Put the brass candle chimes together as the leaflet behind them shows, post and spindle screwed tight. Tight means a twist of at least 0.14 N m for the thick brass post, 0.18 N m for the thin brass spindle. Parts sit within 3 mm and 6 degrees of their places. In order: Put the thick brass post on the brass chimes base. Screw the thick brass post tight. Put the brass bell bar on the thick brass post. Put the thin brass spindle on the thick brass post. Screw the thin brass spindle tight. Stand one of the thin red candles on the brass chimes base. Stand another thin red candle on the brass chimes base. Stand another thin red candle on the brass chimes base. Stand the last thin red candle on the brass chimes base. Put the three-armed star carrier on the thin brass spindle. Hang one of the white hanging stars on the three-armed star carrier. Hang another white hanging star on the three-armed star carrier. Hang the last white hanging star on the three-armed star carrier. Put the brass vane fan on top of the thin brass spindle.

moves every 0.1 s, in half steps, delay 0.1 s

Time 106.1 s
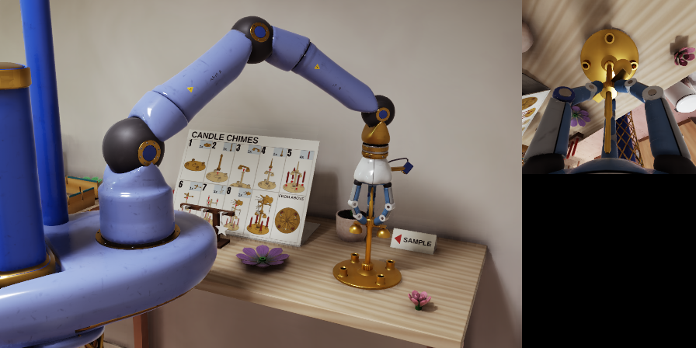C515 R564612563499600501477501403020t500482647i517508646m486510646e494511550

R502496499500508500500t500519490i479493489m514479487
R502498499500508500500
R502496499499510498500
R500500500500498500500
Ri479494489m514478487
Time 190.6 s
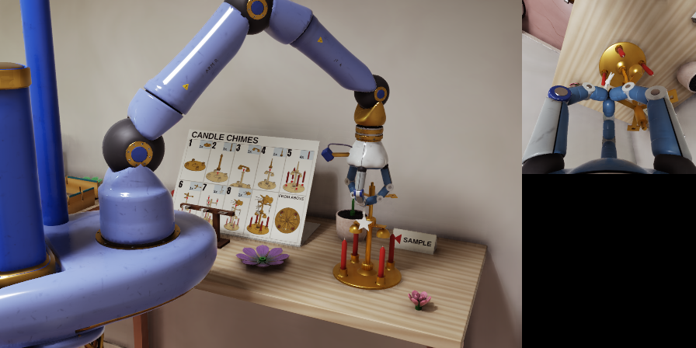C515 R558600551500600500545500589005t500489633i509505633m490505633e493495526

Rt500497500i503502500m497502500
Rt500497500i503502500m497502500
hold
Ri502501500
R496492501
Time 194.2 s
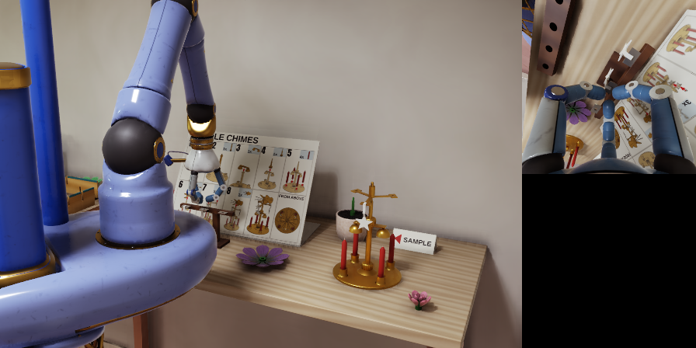C515 R462619610499600500546500589013t500486633i513507633m487507633e454493558

R500508500
R500508500
R500508500
R499508498
R499508498
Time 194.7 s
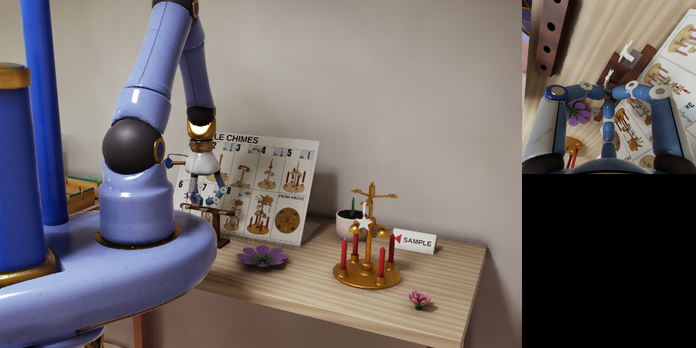C515 R461621610499600500546500589013t500486633i513507633m487507633e454494559

R499508498
R500510500
R500510500
R500506500
R500504500
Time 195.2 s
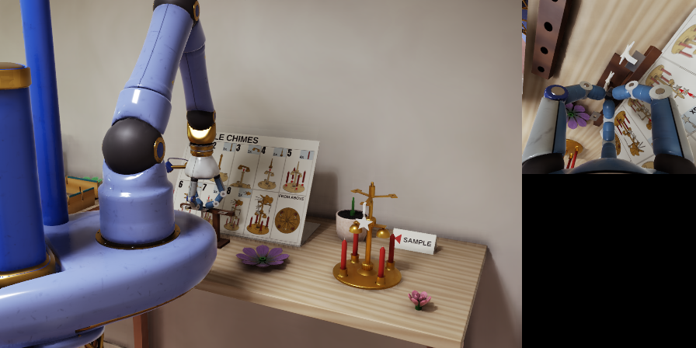C515 R461623610499600500546500589013t500486633i513507633m487507633e454496561

R500504500
R500504500
hold
R500502500
hold
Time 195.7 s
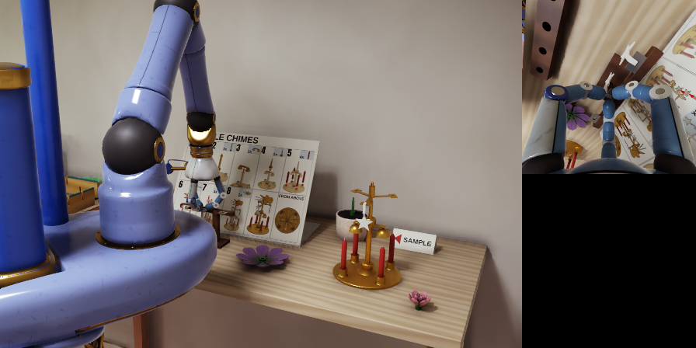C515 R461624610500600500546500589013t500486633i513507633m487507633e454496561

R500502500
hold
R500500500
Ri500501500
hold
Rm501500501
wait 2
Rt500502500i499499500m502500500
R499500498t500505500i496497500m505498500
hold
R500498500t500505500i496497500m504497500
Rt500500499i496498500m500499500
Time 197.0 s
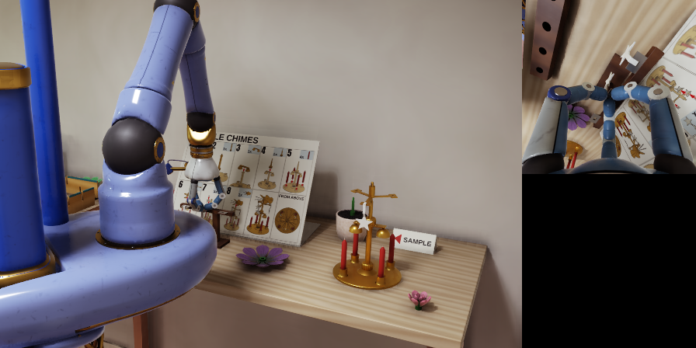C515 R461624610500600500546500589005t500490633i509505633m491506633e454496561

Rt500501498i498499498m502498498
Rt500503497i496498496m505497496
hold
hold
hold
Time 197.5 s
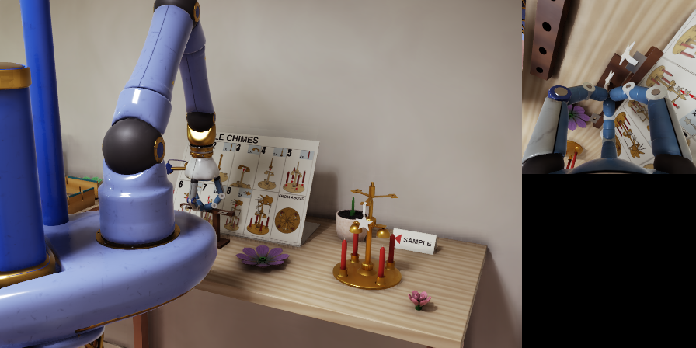C515 R461624610500600500546500589005t500489633i509505633m491505633e454496561

hold
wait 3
R500492500
R499484498
R498482494
R496484493
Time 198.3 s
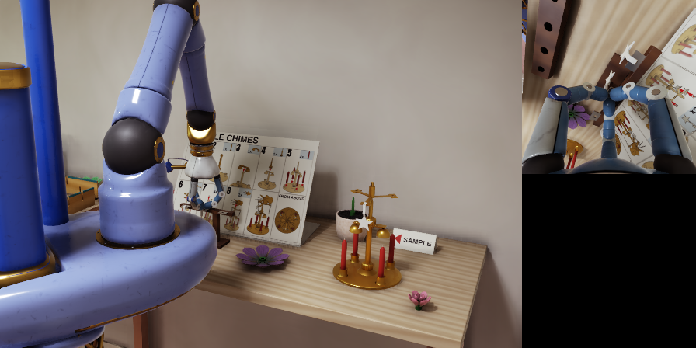C515 R461622610500600500546500589005t500489633i509505633m491505633e454495560

R494486487
R492484481
R494462479499498498500
R499438477498494499500
R525424478498480501500
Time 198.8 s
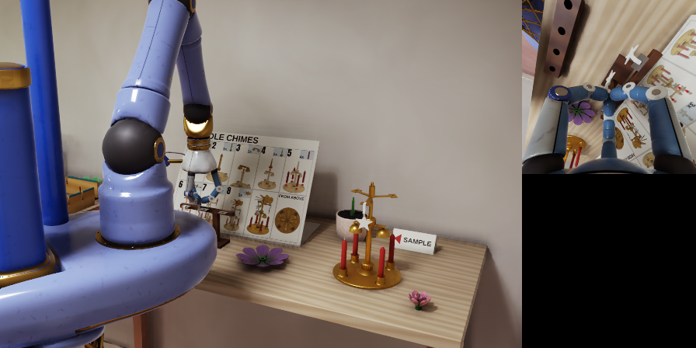C515 R460615606500600500544499590005t500489633i509505633m491506633e452488552

R554422477498464501500i496497497m506497496
R575428477500458500500t500504498i495497496m506497495
R582436475500456500500m507496495
R588442473498456501500
R590446473498458501500
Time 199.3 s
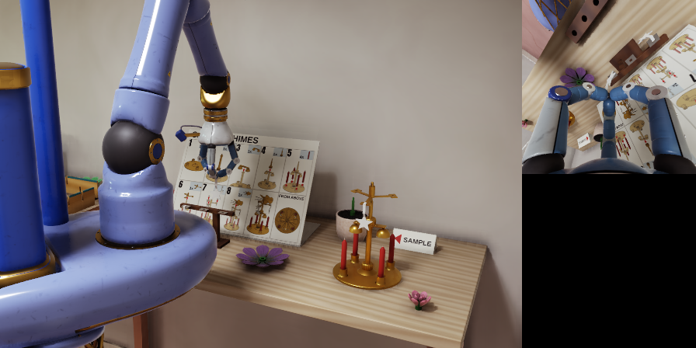C515 R476595599500600501512499599005t500489633i509505633m491505633e457481537

R591450470498458501500
R593454469499456498500
R594458471499456498500
R594460471499458498500
R596462471500458500500
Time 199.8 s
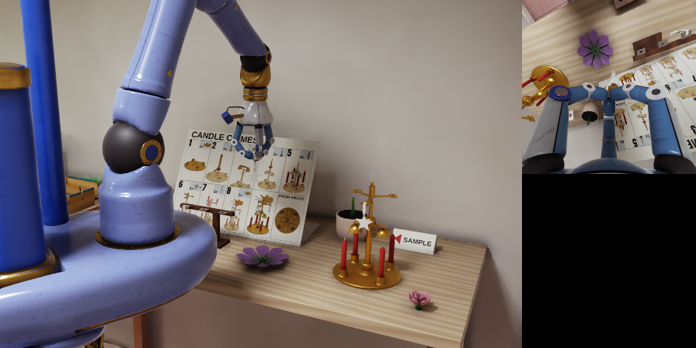C515 R502582591500600500471500596005t500489633i509505633m491505633e463481530

R597464468500456500500
R597468468498456499500
R598472470499456498500
R599476470500456500500
R601480467500458500500
